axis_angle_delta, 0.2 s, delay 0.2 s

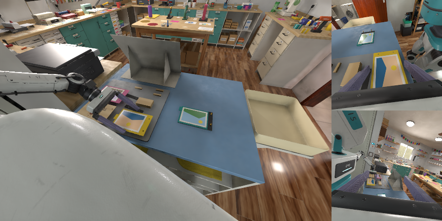R 425 -227 450, 2 100 -7, 99 0 16, 128. L 299 356 46, 22 -75 -62, -96 -28 0, 126. Base. Head 34 50. Camera 134 43 471, 54 36 -76, 55 -83 0

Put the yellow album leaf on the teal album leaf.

right position: 0.0 0.0 0.0
left position: 0.0 0.0 -0.1; rotation: 0.83 -0.09 0.54 0.1; gripper: 10.8
base: 0.0 0.0 0.0
head: 0.0 -0.1
